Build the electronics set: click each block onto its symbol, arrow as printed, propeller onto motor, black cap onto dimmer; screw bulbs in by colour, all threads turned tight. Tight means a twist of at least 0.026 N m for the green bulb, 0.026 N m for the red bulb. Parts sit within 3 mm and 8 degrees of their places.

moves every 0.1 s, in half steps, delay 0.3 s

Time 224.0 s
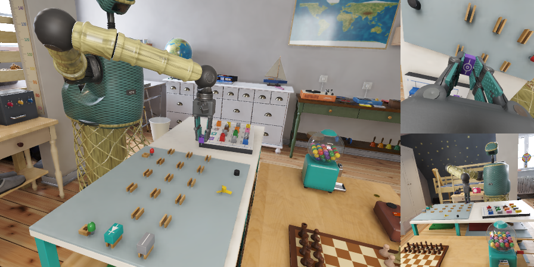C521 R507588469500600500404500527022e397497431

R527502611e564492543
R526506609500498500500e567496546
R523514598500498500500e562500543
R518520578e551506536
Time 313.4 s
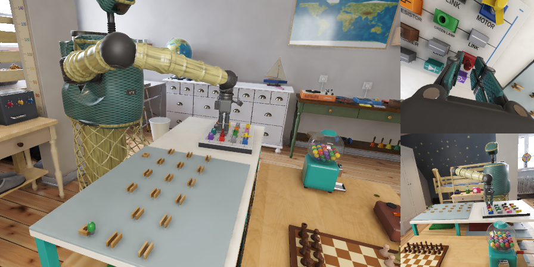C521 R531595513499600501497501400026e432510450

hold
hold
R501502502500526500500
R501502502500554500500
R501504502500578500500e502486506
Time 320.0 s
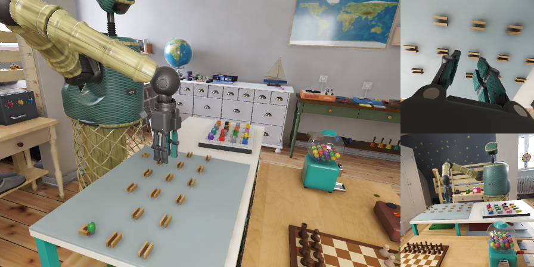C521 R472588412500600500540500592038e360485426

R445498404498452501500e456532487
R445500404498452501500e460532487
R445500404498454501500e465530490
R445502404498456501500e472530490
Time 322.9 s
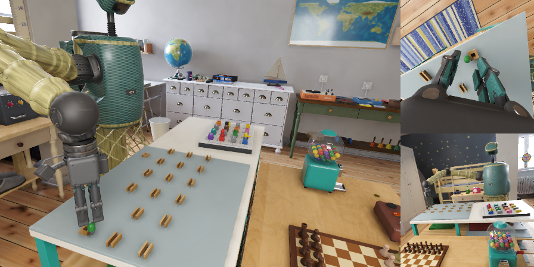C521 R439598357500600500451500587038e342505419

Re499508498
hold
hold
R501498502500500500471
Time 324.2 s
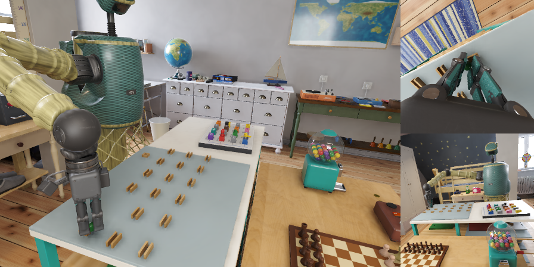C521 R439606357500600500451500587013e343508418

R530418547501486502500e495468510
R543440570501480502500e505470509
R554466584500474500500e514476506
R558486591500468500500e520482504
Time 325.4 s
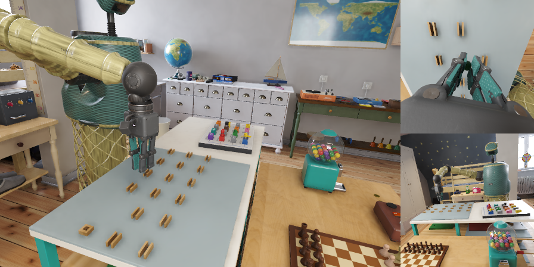C521 R464584396500600499415501553013e351494422

R559500593500462500500e556492510
R559500593500462500500e558492511
R559500593502462499500e561494514
R559500593502462499500e562496516
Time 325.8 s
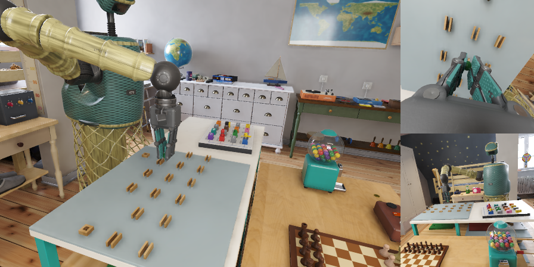C521 R477584416500600499404500527013e362492424

R559500593500462500500e564498517
R559498593500462500500e567498519
R559498593500462500500e568498523
R557500593500462500500e569500524
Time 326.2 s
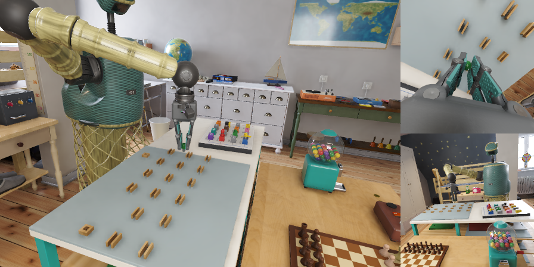C521 R492584439500600500400500495013e379491428

R556500591500462500500e569502526
R558498591502462499500e570504528
R559500595502462499500e571504532
R559502595499462498500e572506536
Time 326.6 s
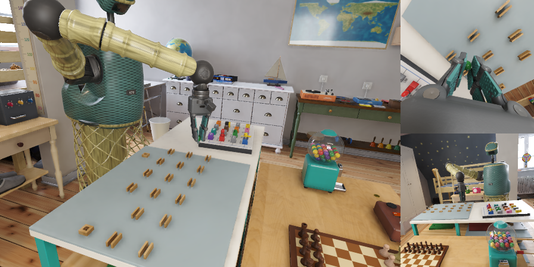C521 R503584456500600499405499469013e391490432

R559500593499462498500e573510538
R558498591500462500500e572510540
R558500591502462499500e573510544
R559500593502462499500e571514547
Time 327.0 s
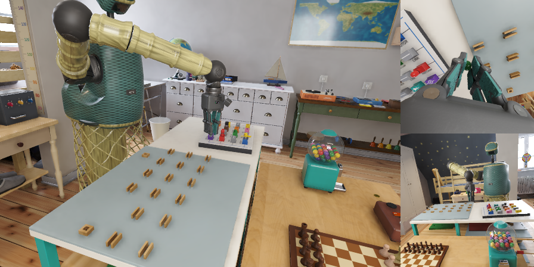C521 R517584479500600499420500440013e411492441

R559498593499462498500e571514551
R557500595499462498500e570514555
R557500593500464500500e569516558
R557502589500468500500e567520559
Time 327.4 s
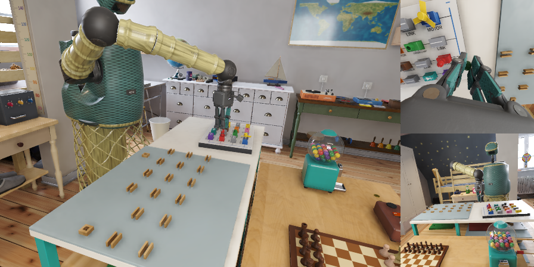C521 R530584499500600500440500420013e427494452

R553506582499472498500e560518557
R543508570499478498500e549516549
R530508549502486499500
R517510528502492499500
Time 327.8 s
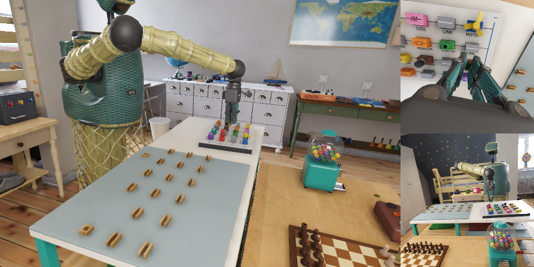C521 R542584516500600500460500408013e439497461

R506508511
R501502502499498498500
hold
hold
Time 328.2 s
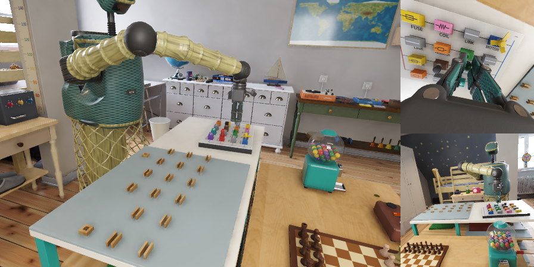C521 R549586527500600500472500404013e447500470

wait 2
R497500499
hold
R499500498
hold
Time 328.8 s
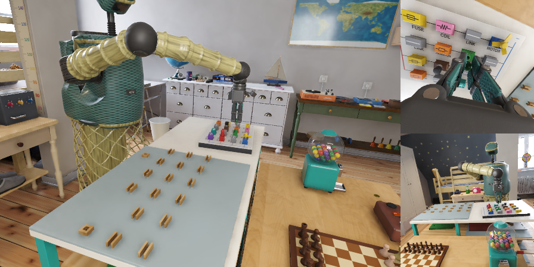C521 R549586528501600500473500404013e447500470

hold
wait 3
R503512501501500502500
R504526501501500504500
R503530501
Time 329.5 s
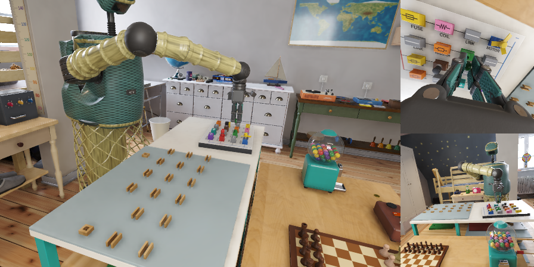C521 R549586527501600500473500404013e447500469

R500526500
R498520501
R500518500e504514499
R503514501e504514499
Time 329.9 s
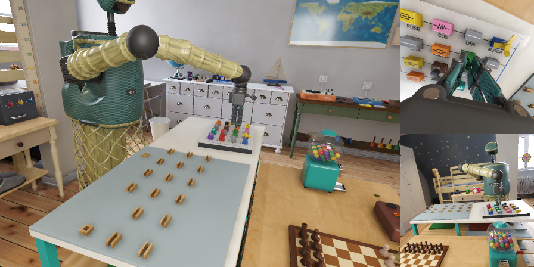C521 R549591528499600501473500404013e448503470

R501510502500504500500
R501506502500526500500
R501506502498554501500e503490510
R501506502498578501500
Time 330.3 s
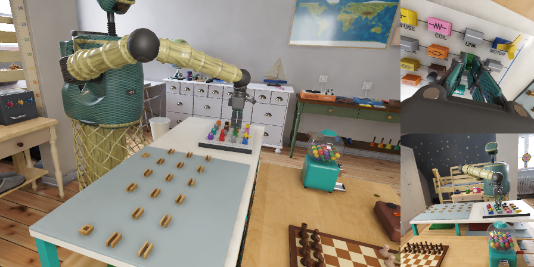C521 R549595527499600501473500404013e449505470

R501506502500596500500
R501506502500604500500e504474518
R501506502499606503500
R501506502499606503500e505472523
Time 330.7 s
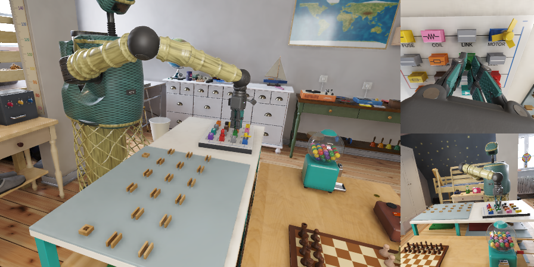C521 R549595527499600501433500425013e449501472

R501506504498604501500
R501506504500604500500e504470526
R501506502500606500500
R501506502500606500500e505470530
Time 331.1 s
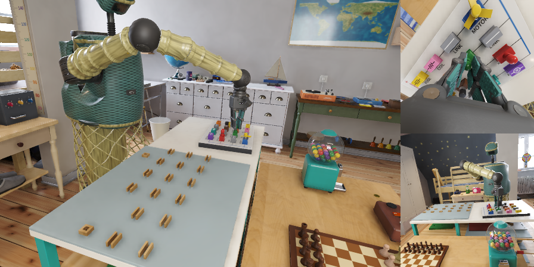C521 R549595527499600501401499485013e449496475

R501506502498606501500
R503506501500606500500e507468536
R503506501500606500500
R502506499500606500500e506468540
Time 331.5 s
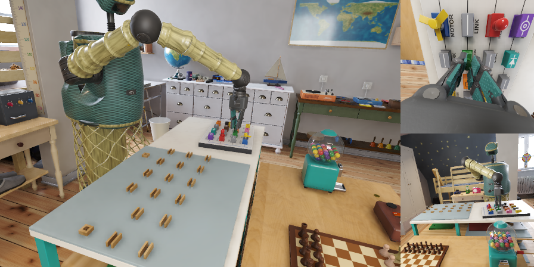C521 R549595527499600500425499566013e450486483

R502506499500606500500
R502506499500604500500
R502506499498604501500e506470551
R500506500498606501500
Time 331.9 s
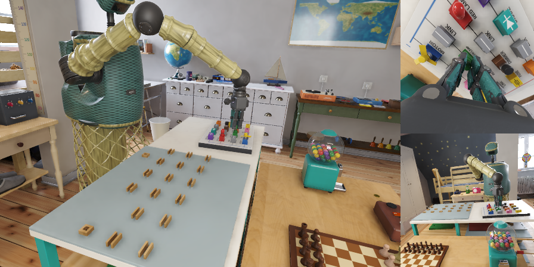C521 R549595527499600501495499600013e450479491

R500506500500606500500
R500506500500606500500e508474558
R500506500498606501500
R500506500498600501500e507480561
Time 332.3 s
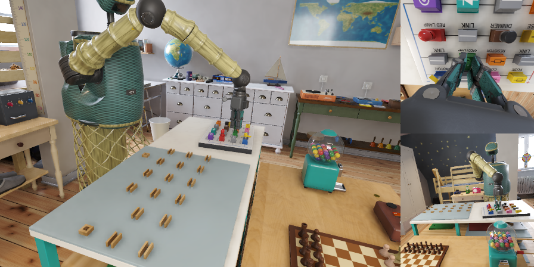C521 R549595527499600500559500581013e451473500

R500506500498594501500e505488542
R499506498500584500500e502498514
R499506498500572500500e500506487
R500506500500546500500e501510483
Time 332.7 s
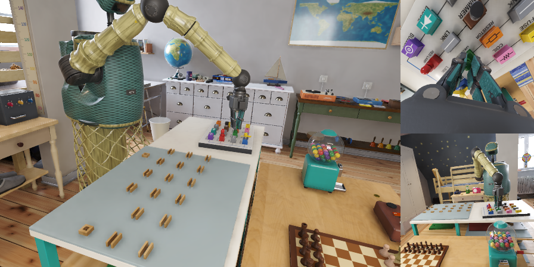C521 R549595527499600500599501517013e452468512

R500506500500520500500
hold
hold
R499502498500500500513e500504487
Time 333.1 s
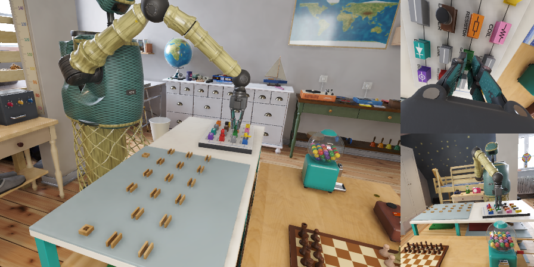C521 R549595527499600500594501467013e452468512

R500500500500496500500e498508473
R500498500500474500500e497516459
R500496500500448500500
R500498500500424500500e495522451
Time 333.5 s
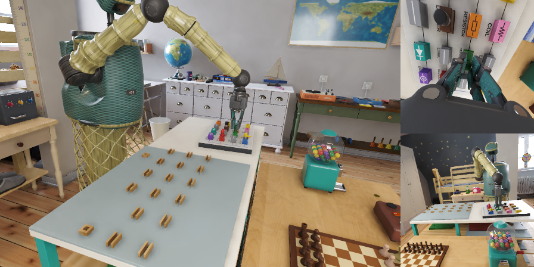C521 R549595527499600500594501465020e452469510

R501500502500408500500
R500502500500400500500e498534446
R500500500501398502500
R499500498503398501500
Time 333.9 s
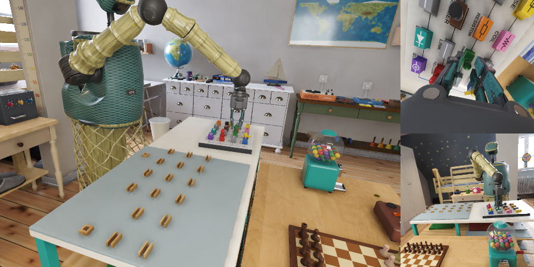C521 R549595528499600500600501500026e451472502

R500500500502400499500e496534453
R500500500500404500500e498526467
R500500500500408500500
R500500500500408500500
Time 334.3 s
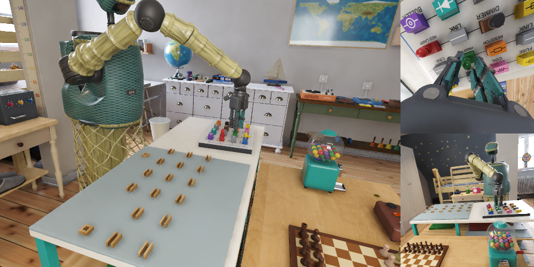C521 R549595527499600500572501569026e450479491

R501502502502404499500e499534469
R500500500500400500500e497538465
R500500500500398500500
R499500503500398500500e500536473
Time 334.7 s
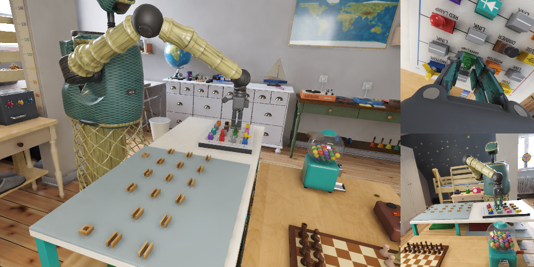C521 R549595527499600500510500600026e450484485

R499500503500398500500
R500500500500398500500e499534477
R500500500501398502500
R501502502501398502500e500536481
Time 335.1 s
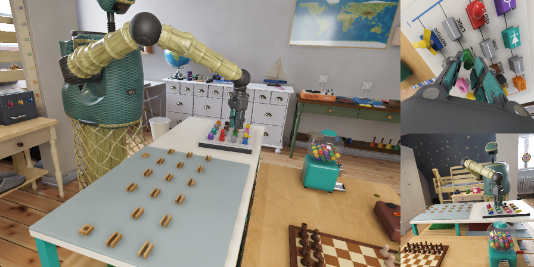C521 R549595528499600500431499572026e449494477

R501500502502398499500
R498500501502398499500e496526482
R497500499500398500500e497526484
R501500502500398500500
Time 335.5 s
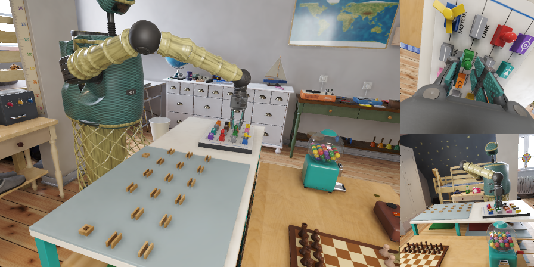C521 R549595528498600500401498513026e449500473

R500500500500400500500e500528487
R500500500500400500500
R497500499500398500500e498526488
R498500501500410500500
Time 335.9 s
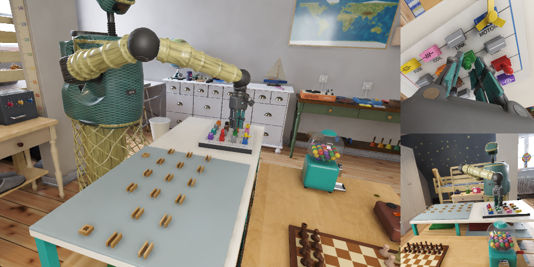C521 R549595528499600500426499433026e449507469

R500500500500428500483
R501500502500454500500e501514496
hold
R500502500
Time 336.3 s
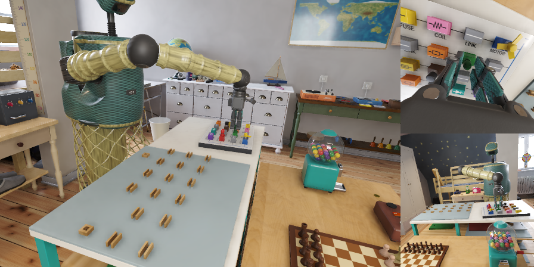C521 R549595527499600500480500402026e448510468

R501502502501500502500
R500502500
hold
hold
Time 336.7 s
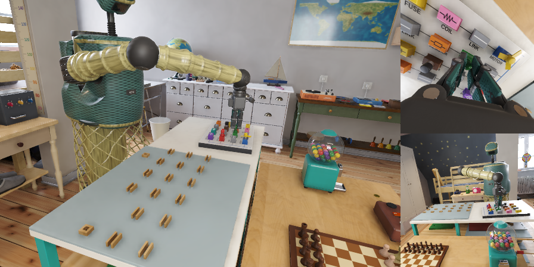C521 R549595527499600500500500400013e448512467

R501502502500526500500
R500504500500556500500
R501506502500578500500e500484506
R501506502498594501500e503486510
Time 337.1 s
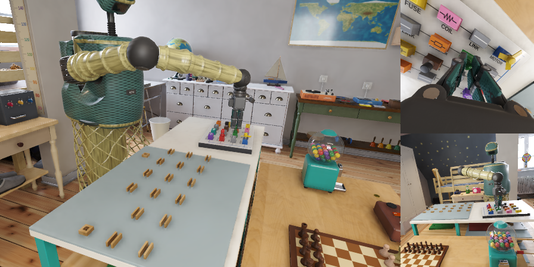C521 R549595527499600500498500400013e449512467

R501508502498602501500
R501510502500604500500e501480510
R501510502500602500500e501482510
R501510502500602500500e502476514
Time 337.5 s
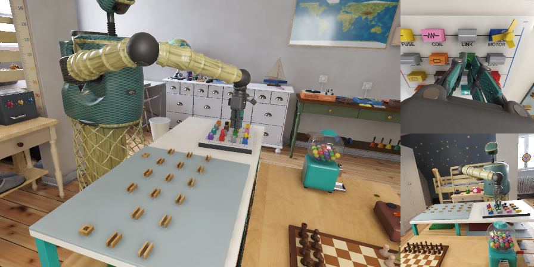C521 R549595527499600500441499419013e449509469

R501510502498604501500e503476516
R501510502498604501500e506476519
R501510502500602500500e504474518
R501510502500602500500e504474520
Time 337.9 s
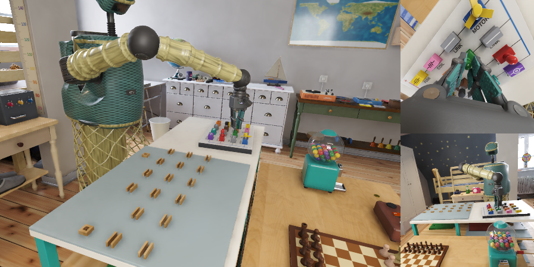C521 R549595527499600501401499483013e449503471

R501510502500604500500e505474522
R501510502498604501500e503472524
R501510502498604501500e505470528
R501510502500604500500e505468530
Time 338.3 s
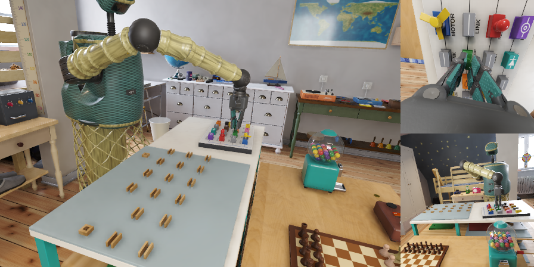C521 R549595527499600501417499556013e449497475

R500510500500602500500e503468529
R500510500500602500500e505466534
R501510502498604501500e506468538
R500510500498604501500
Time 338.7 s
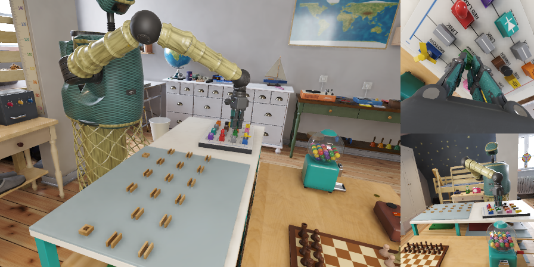C521 R549595527500600501480499598013e449490480

R500510500500604500500
R500510500500604500500e506468544
R500510500498602501500e506472546
R500510500498602501500e507472550
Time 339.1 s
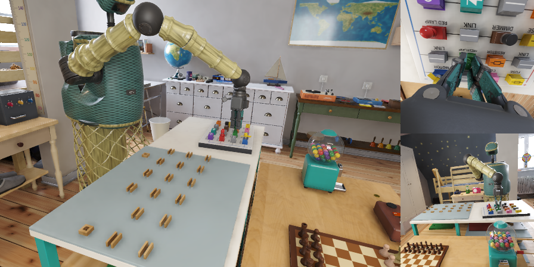C521 R549595527500600501553500585013e450482488

R500510500498604501500
R500510500500602500500
R500510500498586501500e507480550
R500510500498566501500
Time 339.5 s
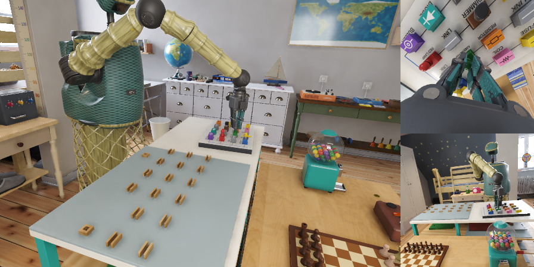C521 R549595527499600500599501514013e451473500

R500510500500538500500
R500510500500514500500
hold
R501510502
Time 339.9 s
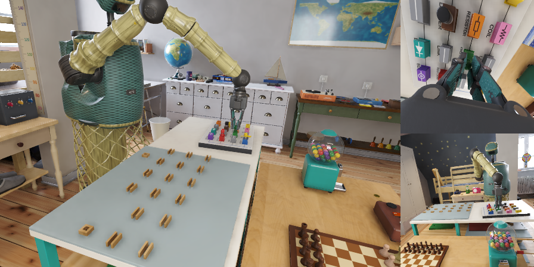C521 R549595527499600500595501468013e452470507

R501508502500500500513
R500506500
R501502502501496502500
R500496500500476500500
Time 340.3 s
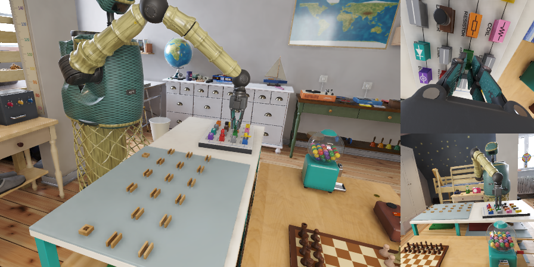C521 R549595527499600500594501465013e452469509

R500496500500450500500
R497500499500424500500e496522453
R499502498500406500500
R501500497500400500500e495532443
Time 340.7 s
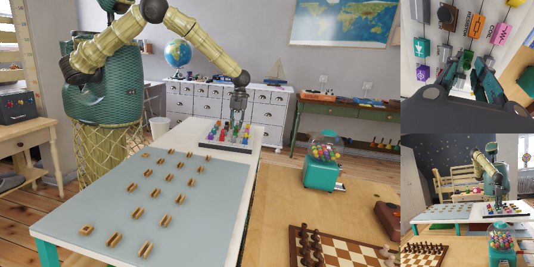C521 R549595528499600500597501477026e452470508

R500498500500398500500
R501500502503398501500
R500500500501398502500e498538453
R500502500500398500500
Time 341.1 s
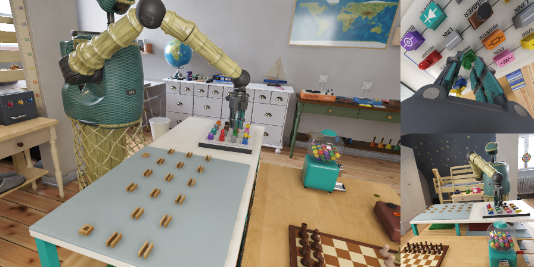C521 R549595527499600500589501545026e451475497

R500502500502400499500e496536459
R500500500502400499500
R501500502500398500500e497538465
R501500502500398500500
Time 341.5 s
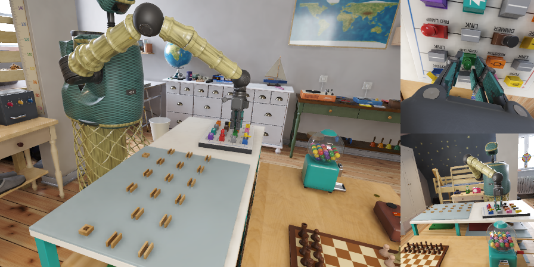C521 R549595527499600500532500595026e450482487

R500502500500398500500e500536473
R501500502500398500500
R498500501500398500500e498534475
R500500500500398500500
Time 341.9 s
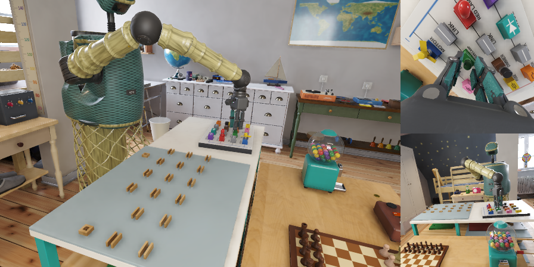C521 R549595527499600501458499591026e450490480

R500500500502398499500e500534479
R501500504501398502500
R499500503500398500500e501534483
R499500503500398500500
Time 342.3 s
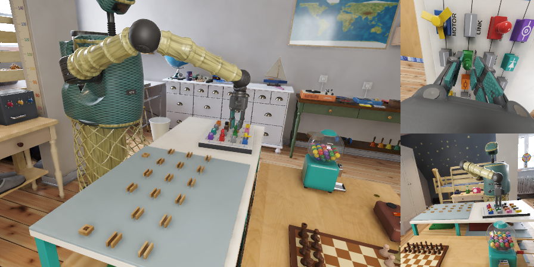C521 R549595527499600500407499535026e449497475

R499502496502400499500e496528482
R499500498500400500500e498526486
R500500500500398500500
R499500503500398500500e501526491
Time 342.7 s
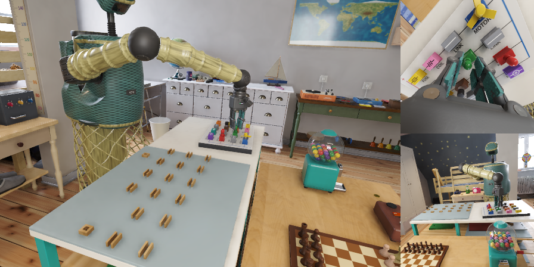C521 R549595527499600501412499452026e449505470

R498500501500400500500
R499502498500414500500e499520492
R500498500500436500483
R501500502501464502500
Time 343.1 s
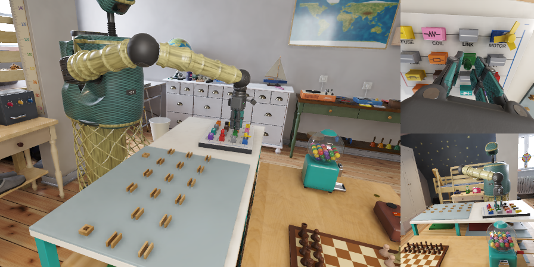C521 R549595528499600500461500408026e449509468

hold
hold
hold
R501500502
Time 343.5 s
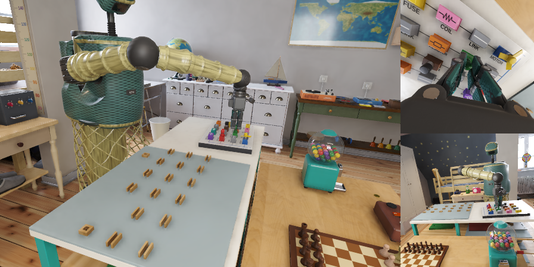C521 R549595527498600500500500400014e449512467

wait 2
R501502502501524497500e499500498
R501502502499554498500
R501504502500578500500e502490506
R501506502500594500500
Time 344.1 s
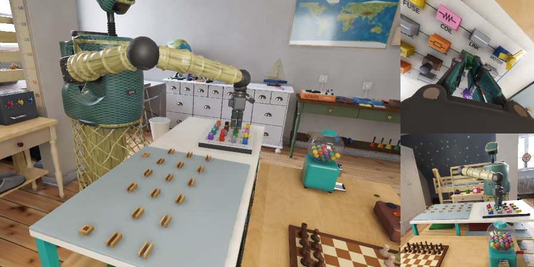C521 R549595527499600500493500400013e449512467

R501506502500600500500e501482508
R501508502500602500500
R501508502500604500500e501480510
R501508502500604500500e501482510
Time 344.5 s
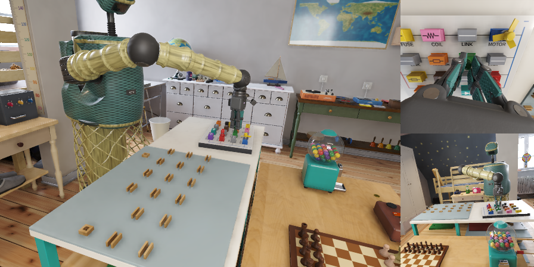C521 R549595528499600500433499425013e449508469

R501508502500602500500e502480512
R501508502500602500500e503474516
R501508502498602501500e504474518
R501508502498602501500e504474520
